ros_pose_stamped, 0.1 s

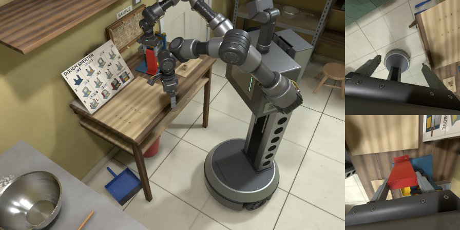R 472 -579 193, 0 0 -100, 70 -71 0, 68. L 528 7 328, 0 0 -100, 0 -100 0, 110. Base. Camera 772 918 1213, -18 -66 -73, -95 32 -5
right_pose: {position: {x: 0.4718, y: -0.5790, z: 0.1930}, orientation: {x: -0.926, y: -0.378, z: 0.001, w: 0.001}}
right_gripper: {position: 0.0679}
left_pose: {position: {x: 0.5279, y: 0.0066, z: 0.3279}, orientation: {x: -1.000, y: 0.000, z: 0.000, w: 0.000}}
left_gripper: {position: 0.1100}
base: {forward: 0.0000, left: 0.0000, turn_left: 0.000}

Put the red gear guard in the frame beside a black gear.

right_pose: {position: {x: 0.4771, y: -0.5855, z: 0.1937}, orientation: {x: -0.926, y: -0.378, z: 0.001, w: 0.001}}
right_gripper: {position: 0.0579}
left_pose: {position: {x: 0.5280, y: 0.0067, z: 0.3277}, orientation: {x: -1.000, y: 0.000, z: 0.000, w: 0.000}}
base: {forward: 0.0000, left: 0.0001, turn_left: 0.000}
